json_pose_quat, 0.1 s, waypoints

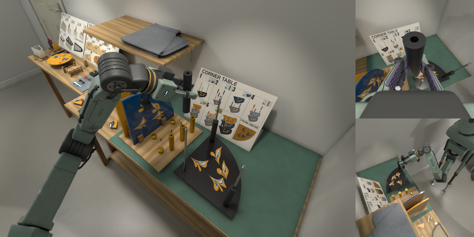R 803 -217 1236, 69 -47 -55, -59 -81 -4, 24. Base. Camera 353 -385 1604, 64 30 -71, 42 -91 0
{"arm": {"position": [0.803, -0.217, 1.236], "rotation": [0.129, 0.833, -0.282, 0.459], "gripper": 0.024}, "base": [0.000, 0.000, 0.000]}

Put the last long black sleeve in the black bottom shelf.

{"arm": {"position": [0.776, -0.230, 1.226], "rotation": [0.154, 0.826, -0.309, 0.446], "gripper": 0.001}, "base": [0.000, -0.001, 0.000]}
